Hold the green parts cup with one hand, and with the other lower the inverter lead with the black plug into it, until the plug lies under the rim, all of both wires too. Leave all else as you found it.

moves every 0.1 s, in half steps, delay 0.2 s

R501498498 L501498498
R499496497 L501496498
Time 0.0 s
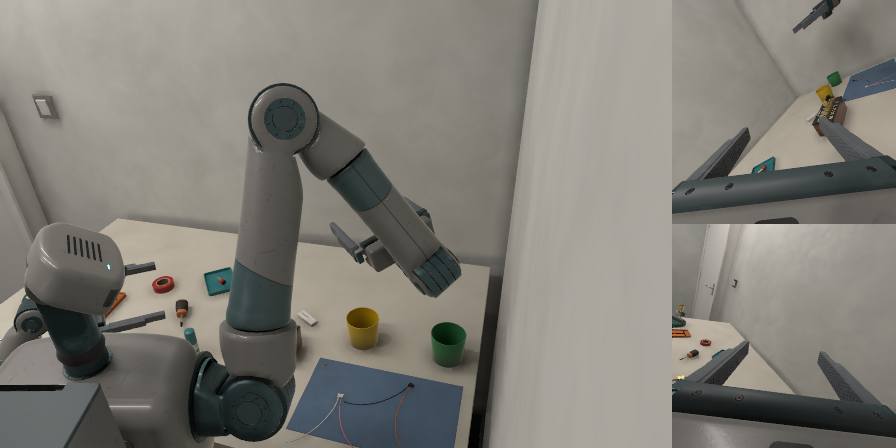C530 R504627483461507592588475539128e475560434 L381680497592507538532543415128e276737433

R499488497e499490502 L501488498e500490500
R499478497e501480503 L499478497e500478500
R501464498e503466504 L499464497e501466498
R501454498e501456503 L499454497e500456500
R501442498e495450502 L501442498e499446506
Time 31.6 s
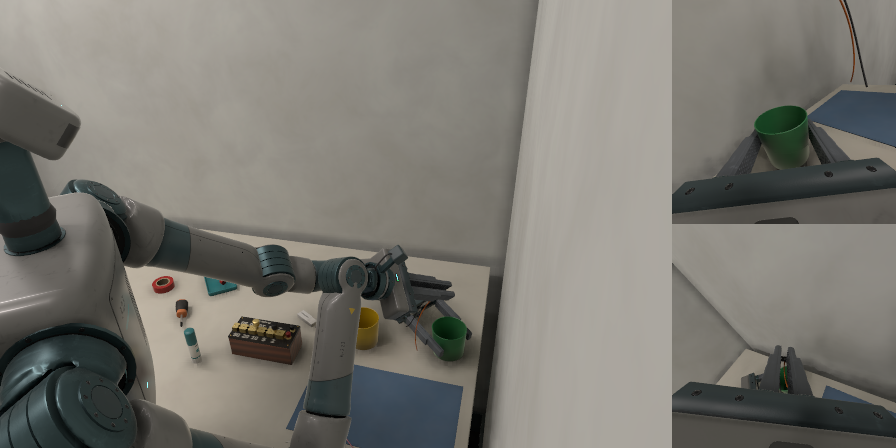C530 R551664462581546536508553416011e474685374 L556714472551523417414508449076e449668493

R572502531523526503500e541456529
R557502521518520503500e541460519
R539500515513514503500e535468514
R522500507509508502500e522480507
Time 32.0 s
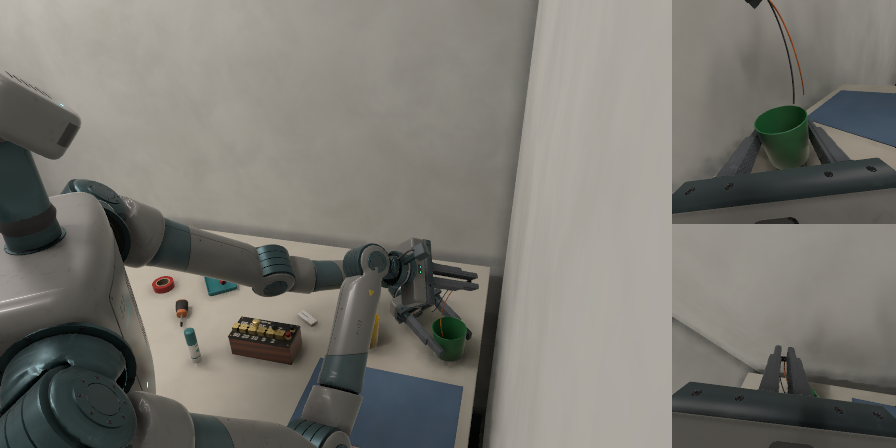C530 R564664468586543528493564424011e479678381 L556714472551523417414508449076e449668493

hold
hold
R500498497
hold
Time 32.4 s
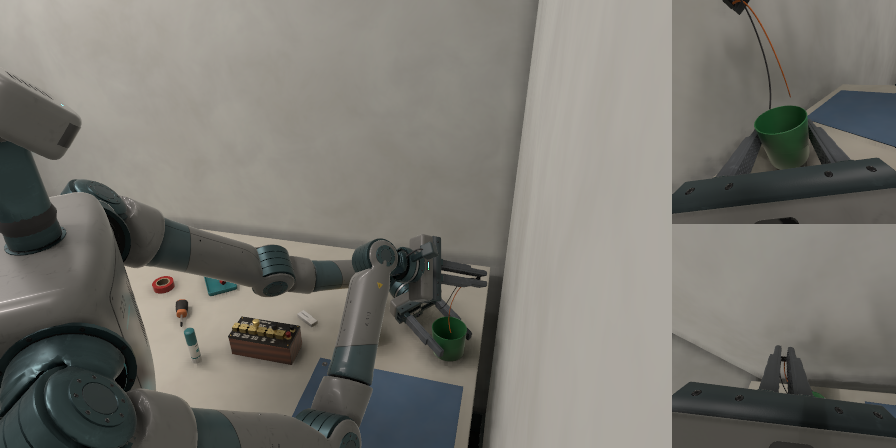C530 R567665469586543527490567427011e481676381 L556714472551523417414508449076e449668493

hold
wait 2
R507508498
R514520495
R516530495
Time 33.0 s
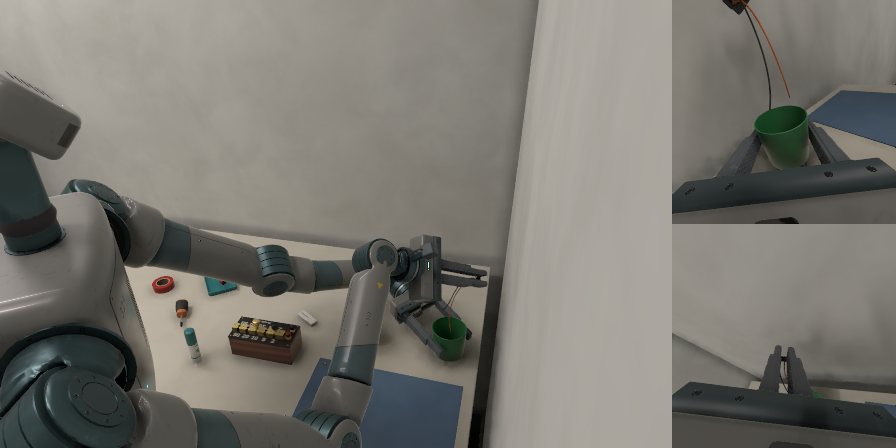C530 R567665469586543527490567427011e481676381 L556714472551523417414508449076e449668493

R512534494
R506536495
R501536496498498499500
R496532502491492498500
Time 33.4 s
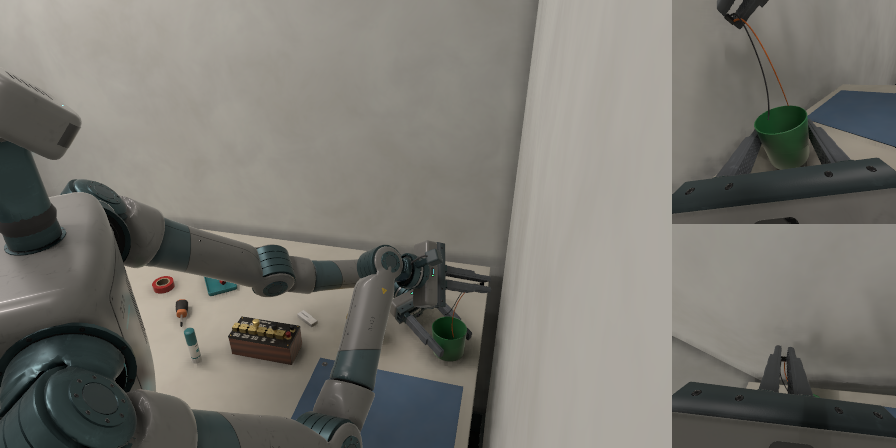C530 R569670469586543527490567426011e481677379 L556714472551523417414508449076e449668493

R492528507485484496500
R489528514478478496500
R487532517474472495500
R486534522469468494500
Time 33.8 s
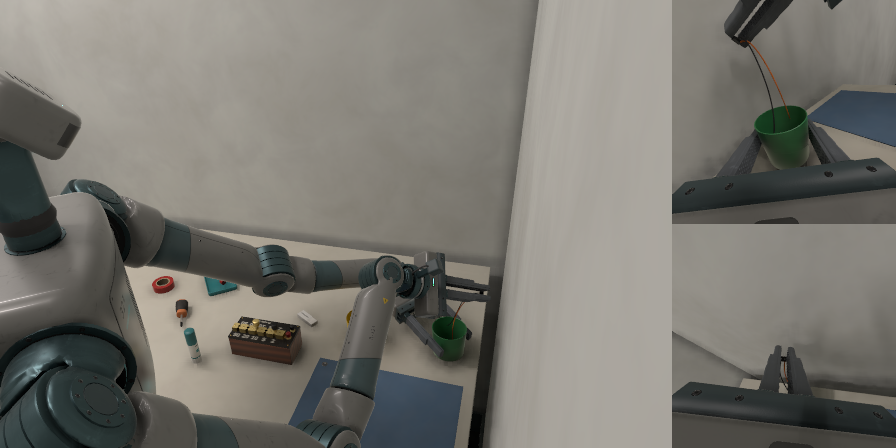C530 R569676470585543529495563422011e482678377 L556714472551523417414508449076e449668493

R484536523469466494500
R483536522469466494500
R483536519469466494500
R481536518469466494500
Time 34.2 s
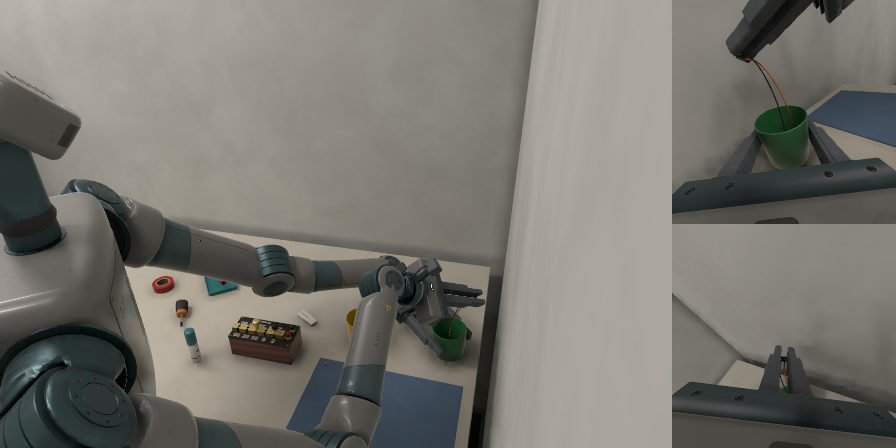C530 R567682474581546536512548413011e486677372 L556714472551523417414508449076e449668493

R482536517469468494500
R481534515469468494500
R480536513468468496500
R479536514468466496500
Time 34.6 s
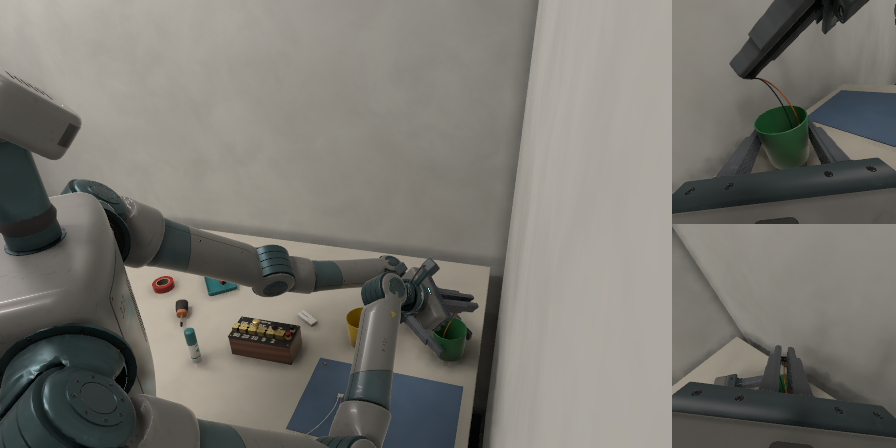C530 R564688478576550543531530410011e490676369 L556714472551523417414508449076e449668493

R480534513469466494500
R480536510469466494500
R481538505470468497500
R480544503471476508500
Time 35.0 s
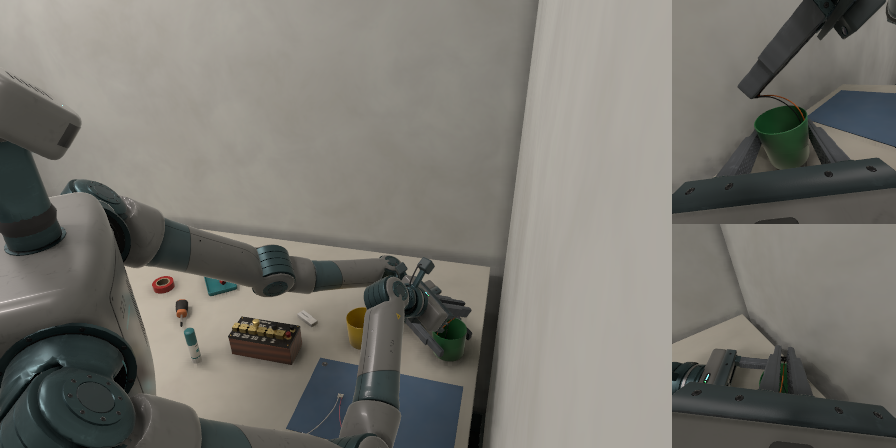C530 R560695480569555547549511414011e495673367 L556714472551523417414508449076e449668493

R480552497473486519500
R481554493474494528500e504476534
R480552490477498530500e502478537
R483542489480500525500
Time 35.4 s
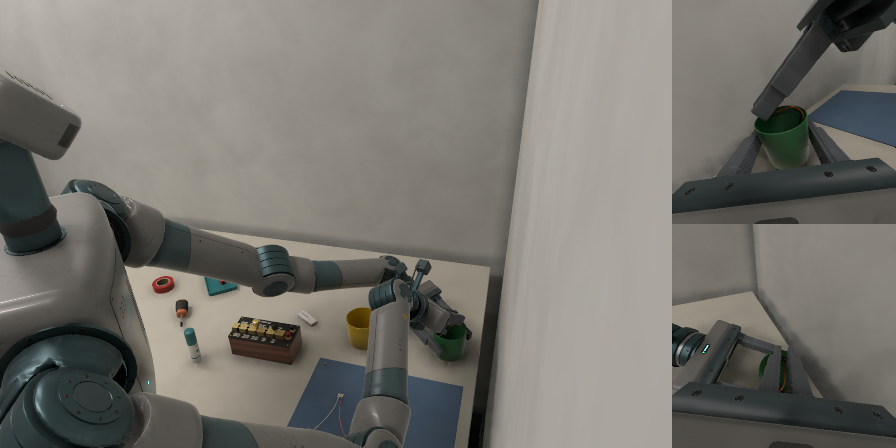C530 R557703481560566545560500420011e498669369 L556714472551523417414508449076e449668493

R487530490485500519500
R491518493
hold
R498500496
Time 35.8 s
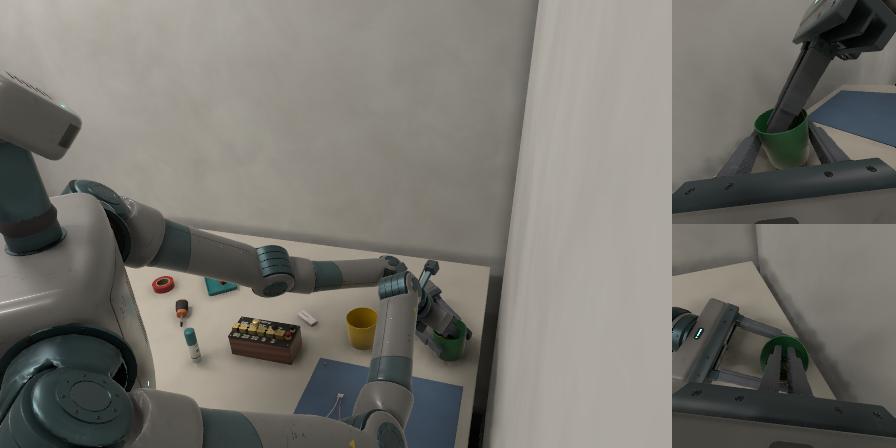C530 R555711479549579537560499420011e498666373 L556714472551523417414508449076e449668493

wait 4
R501498498
hold
hold
R500498497
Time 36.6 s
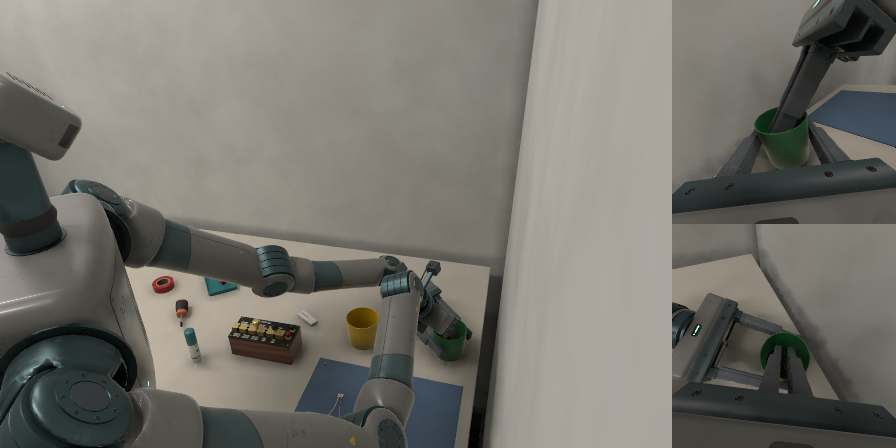C530 R555711479549580536560500420011e498666373 L556714472551523417414508449076e449668493

hold
hold
R500498497500500500510
R500498497500500500508
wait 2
R494490495
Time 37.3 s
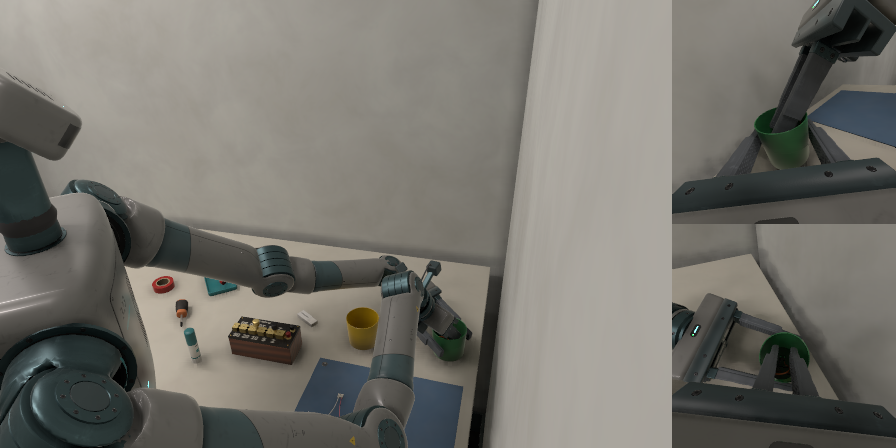C530 R555711479549580536560500420019e498666373 L556714472551523417414508449076e449668493

R486478489
R476462482
R468450476
R464440472500500503500
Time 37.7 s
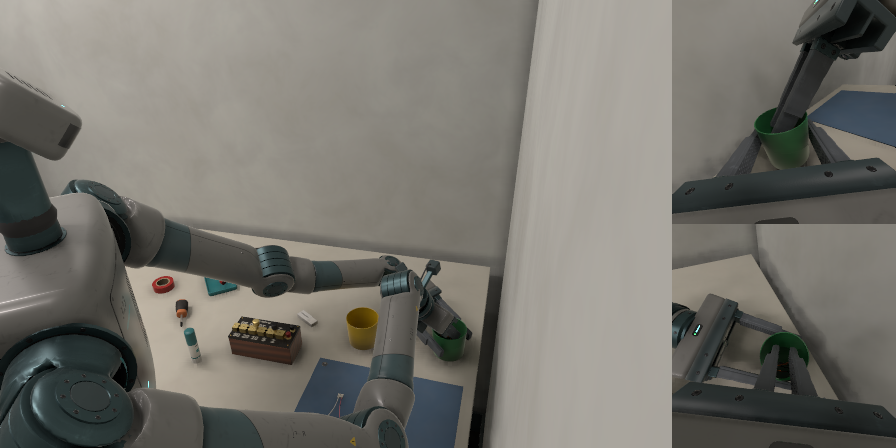C530 R554709478549580536560499420019e499666371 L556714472551523417414508449076e449668493

R459438468
R454436465502500497521
R449434461507500491500
R445436457512502484522e493530454
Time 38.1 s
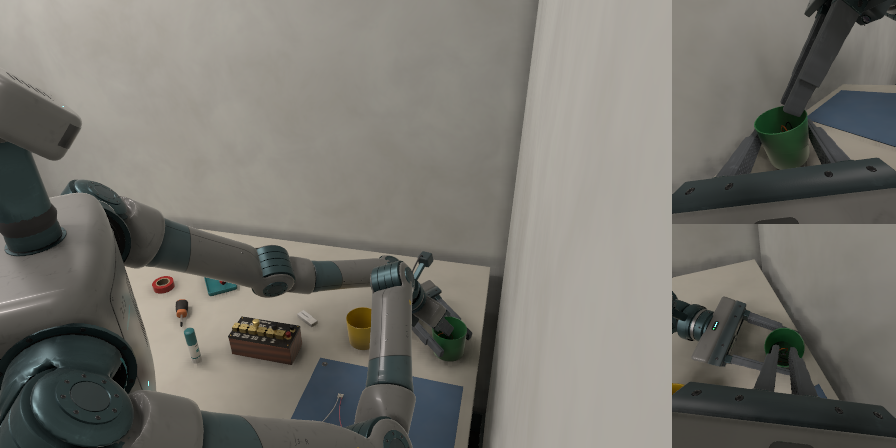C530 R547699474548580537560500420023e500667367 L556714472551523417414508449076e449668493

R443436456515500481500e487534452
R448446460513500483509
R457456467511500486500
R472472478507500491500
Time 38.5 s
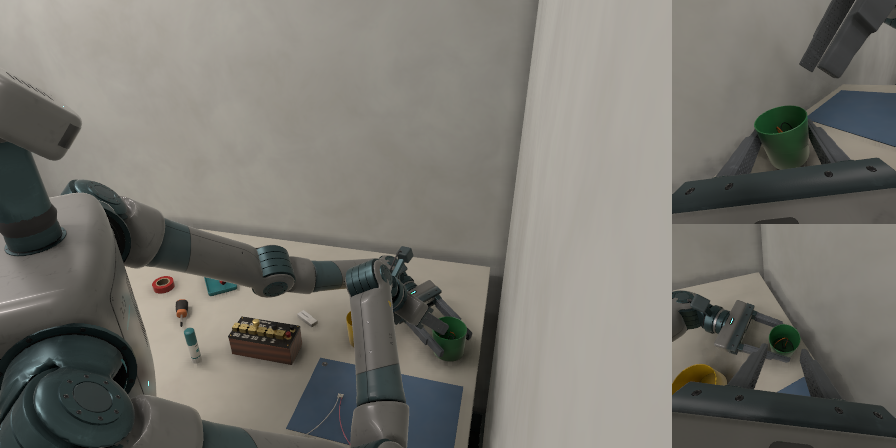C530 R538689467555572542560500420070e499672359 L556714472551523417414508449076e449668493

R484484488
hold
hold
hold
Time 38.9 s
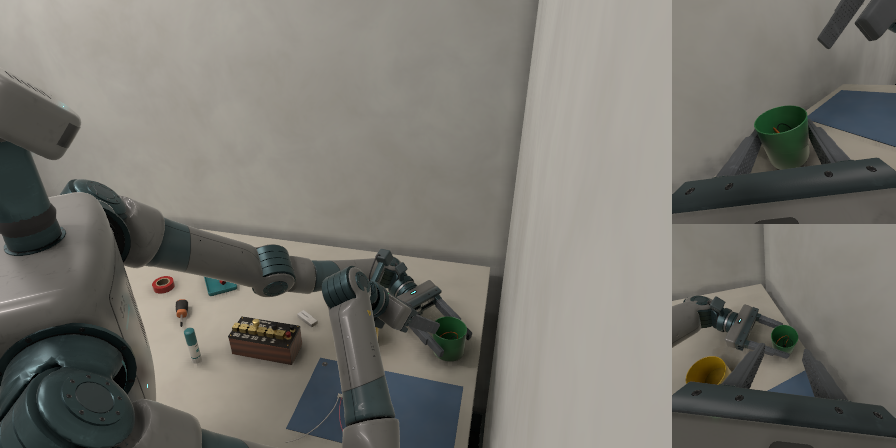C530 R533684463559567545560501420070e498674356 L556714472551523417414508449076e449668493

hold
hold
hold
hold
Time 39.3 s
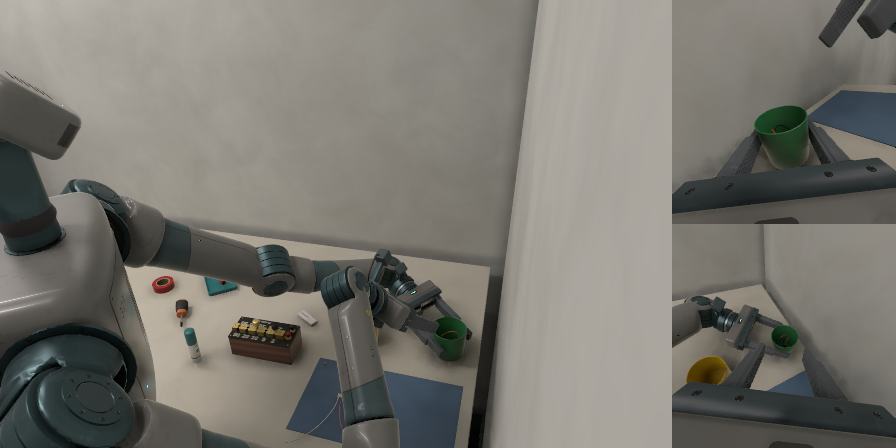C530 R533684463559567545560501420070e498674356 L556714472551523417414508449076e449668493

hold
hold
hold
hold
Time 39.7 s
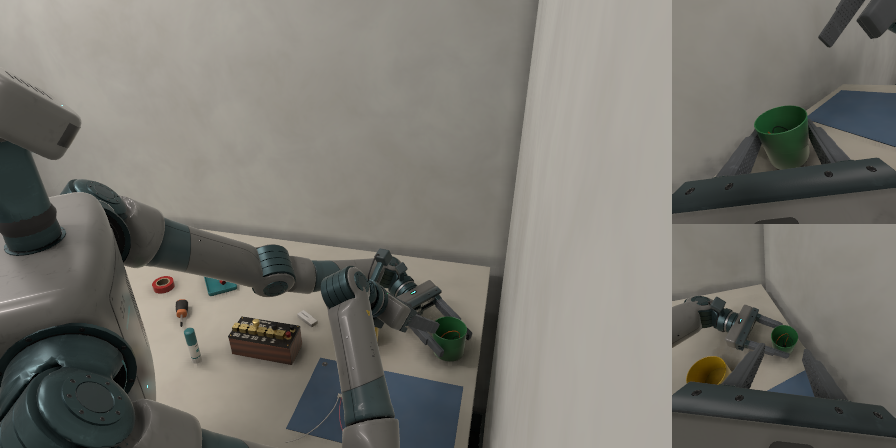C530 R533684463559567545560501420070e498674356 L556714472551523417414508449076e449668493

hold
hold
hold
hold
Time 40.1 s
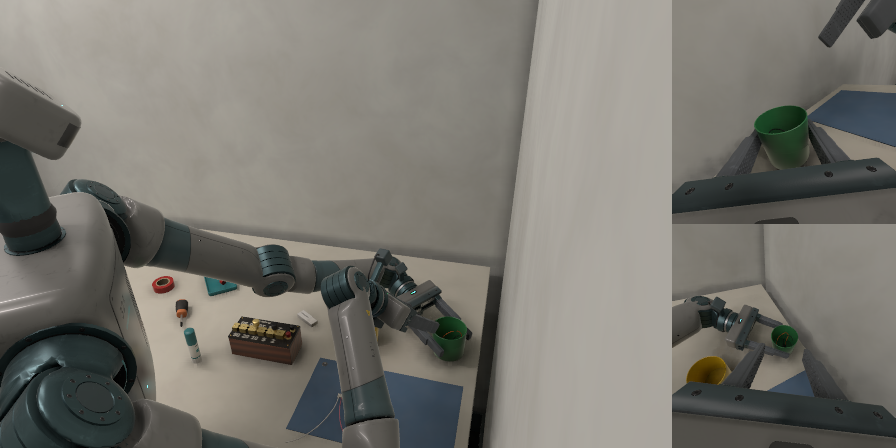C530 R533684463559567545560501420070e498674356 L556714472551523417414508449076e449668493

L497502498501500498516
hold
L497502498
hold
